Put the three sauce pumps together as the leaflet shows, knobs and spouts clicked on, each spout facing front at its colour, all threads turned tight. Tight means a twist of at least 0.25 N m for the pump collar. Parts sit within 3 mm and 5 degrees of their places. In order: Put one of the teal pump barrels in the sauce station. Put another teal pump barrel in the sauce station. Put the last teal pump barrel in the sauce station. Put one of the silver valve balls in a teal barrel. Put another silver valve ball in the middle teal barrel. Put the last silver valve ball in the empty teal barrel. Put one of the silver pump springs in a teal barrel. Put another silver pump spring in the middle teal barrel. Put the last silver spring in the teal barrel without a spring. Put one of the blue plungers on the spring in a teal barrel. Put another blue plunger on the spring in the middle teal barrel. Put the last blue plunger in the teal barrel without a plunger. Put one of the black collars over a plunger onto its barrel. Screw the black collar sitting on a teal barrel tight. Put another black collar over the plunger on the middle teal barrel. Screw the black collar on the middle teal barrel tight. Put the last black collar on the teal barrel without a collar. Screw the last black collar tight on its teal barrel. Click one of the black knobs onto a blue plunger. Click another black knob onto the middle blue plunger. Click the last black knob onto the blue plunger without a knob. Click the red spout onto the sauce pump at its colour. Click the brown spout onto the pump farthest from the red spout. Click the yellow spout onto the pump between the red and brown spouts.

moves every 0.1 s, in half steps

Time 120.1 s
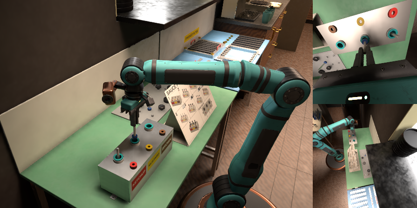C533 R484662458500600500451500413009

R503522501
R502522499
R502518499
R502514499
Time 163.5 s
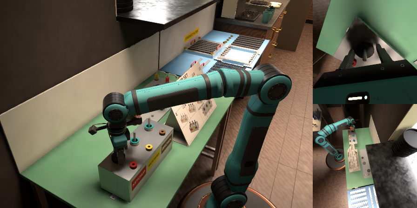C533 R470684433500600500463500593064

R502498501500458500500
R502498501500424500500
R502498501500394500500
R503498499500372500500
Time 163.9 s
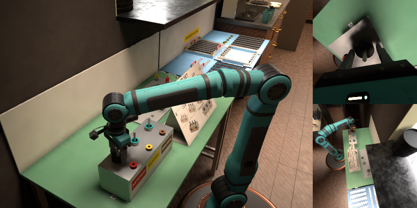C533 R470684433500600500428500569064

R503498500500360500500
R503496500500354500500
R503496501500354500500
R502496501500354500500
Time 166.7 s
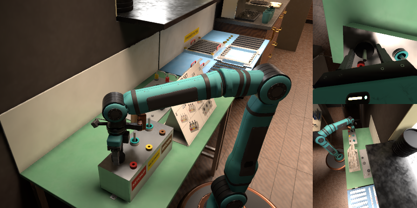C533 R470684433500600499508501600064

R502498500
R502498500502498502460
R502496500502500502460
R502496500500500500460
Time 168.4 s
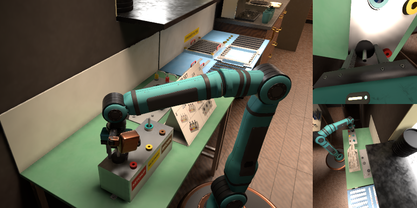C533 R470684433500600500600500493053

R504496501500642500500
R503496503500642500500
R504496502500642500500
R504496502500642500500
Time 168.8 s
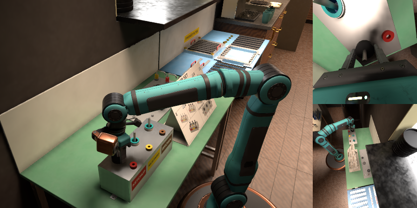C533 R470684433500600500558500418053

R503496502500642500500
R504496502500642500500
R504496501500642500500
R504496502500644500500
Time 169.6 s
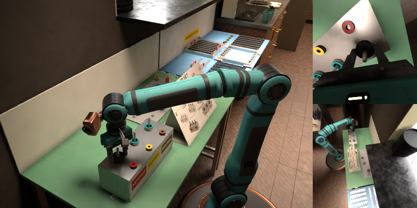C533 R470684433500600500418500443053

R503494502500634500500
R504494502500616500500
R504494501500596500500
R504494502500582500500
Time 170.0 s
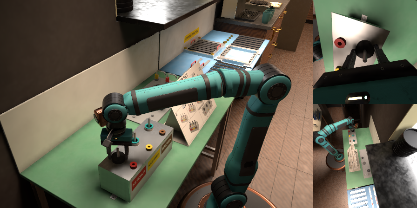C533 R470684433500600500400500507053

R504494502500568500500
R504494501500558500500
R502494501500548500500
R503494501500540500500
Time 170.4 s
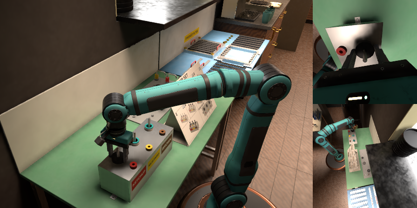C533 R470684433500600500408500540053

R503494501500530500500
R503494501500520500500
hold
hold
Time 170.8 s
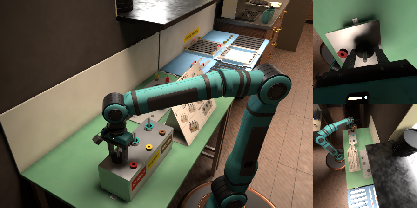C533 R470684433500600500413500550053

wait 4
R503492501
R503490501
hold
hold
R503490501500504500513
hold
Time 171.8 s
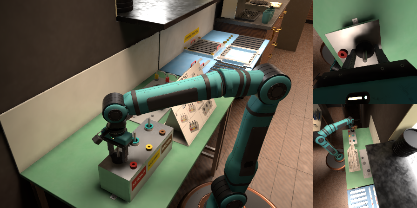C533 R470684433500600500414500550054

hold
hold
R503490501
R503474501
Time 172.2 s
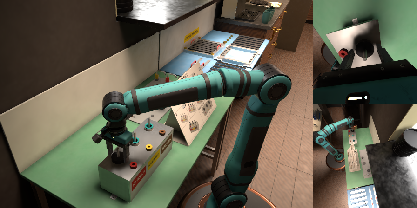C533 R470683433500600500414500552066

R504458507
R507446515
R513442537
R520440567
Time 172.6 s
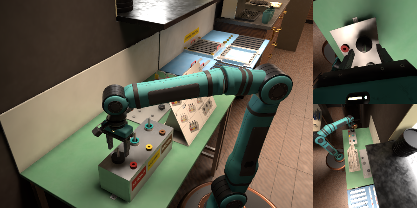C533 R470676435500600500414500552066

R528446598
R535456620500498500500
R538466633
R541476640
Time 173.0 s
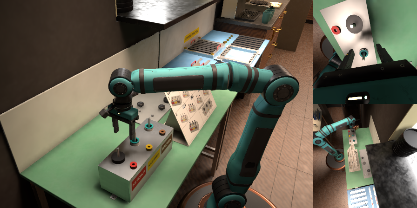C533 R475668452500600499414501551066

R541482643503498501506
R541488643
R541494643
R543498644502498499500
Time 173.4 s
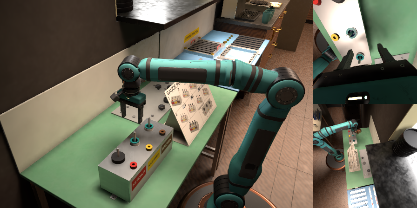C533 R481666475500600499414500550072

R542502644
R544506646504498499500
R543510644504498499500
R545512642
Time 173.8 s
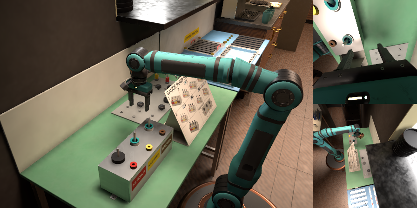C533 R488667498500600499413500550072

R546514643
R545516643502498499500
R546518643
R546520643
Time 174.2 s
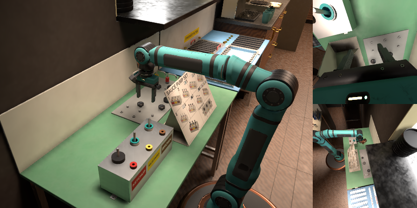C533 R494670521500600499413500549072

R548522640
R548524640
R548526640
R548528640
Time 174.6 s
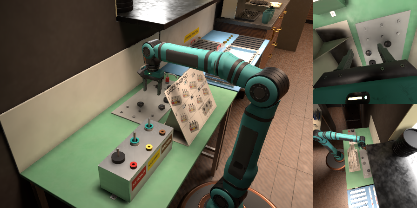C533 R502673543500600499413500549072

R549530639
R551532638
R551534638
R550534638
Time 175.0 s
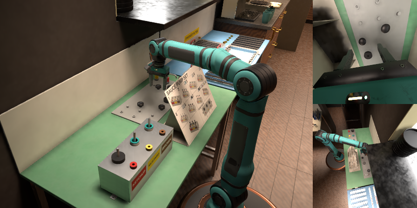C533 R510678566500600499413500549072

R549536636
R551538635
R551540635
R550544633
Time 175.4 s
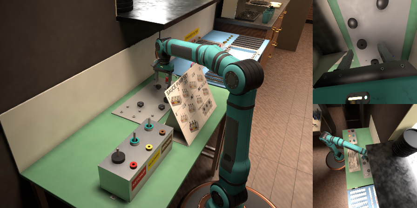C533 R517684588500600499413500549072

R549544634
R550548631
R548550627
R547552621503502501500
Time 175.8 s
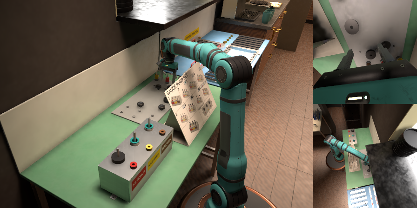C533 R525692609500600499413500549072

R541554606
R535552586
R525546562
R515536537
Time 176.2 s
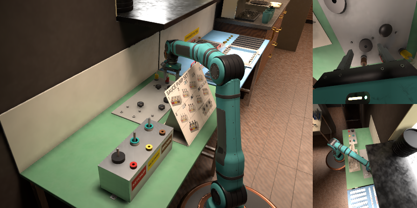C533 R531701625500600500413500549072

R508524518
R504512507500500500500
hold
hold
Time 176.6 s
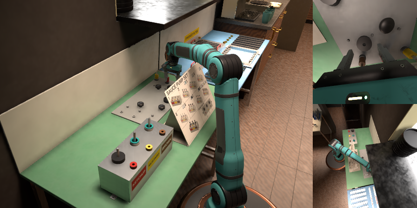C533 R532704627500600500413500549072

hold
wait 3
R498500497
R497500495
hold
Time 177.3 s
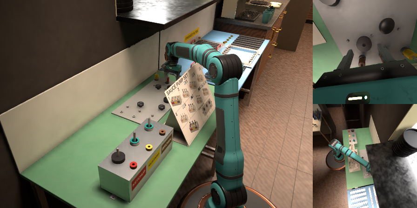C533 R532704627500600500413500549072

R500498496
hold
hold
R502512496
R502528496
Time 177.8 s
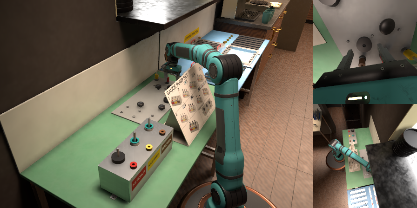C533 R532706627500600500413500549072

R504544495
R502550496
R502542496
R502530496
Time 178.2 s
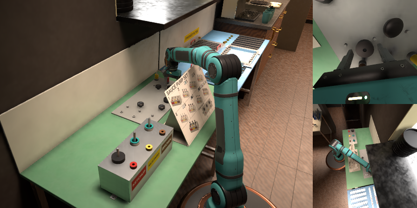C533 R532713627500600500413500549072

hold
R502506496
R501500497
R501498497500500500460
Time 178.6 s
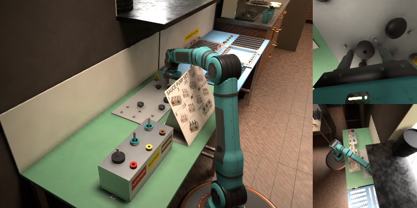C533 R532715627500600500413500549072

R501496497500500500460
R501496497500500500460
R501496497500500500490
R499496498502500499490
R499498498502500499490
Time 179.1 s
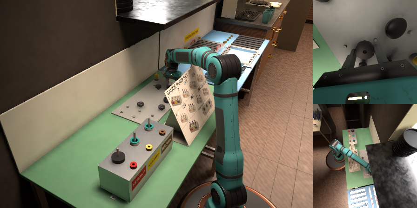C533 R532715627500600500413500549052

hold
hold
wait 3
R501480497
R501462493
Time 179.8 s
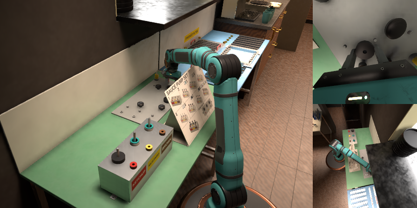C533 R532715627500600500413500549052

R495440478500494500500
R487428455500490500500
R476422427498480501500
R468420399498474501500
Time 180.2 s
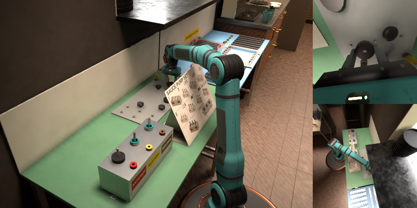C533 R530705621500600500411500545052

R462424383498470501500
R459428371498468501500
R457434369498466501500
R456440365498466501500
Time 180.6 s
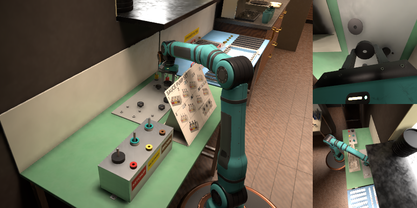C533 R525695604500600500405500531052

R455442363498466501500
R456446363498466501500
R458448362498466502500
R458450361498466502500
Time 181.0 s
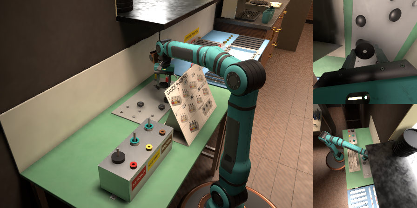C533 R518686583501600500401501512052

R458452358498466502500
R457454357498464500500
R457456357498466500500
R457458357498466500500
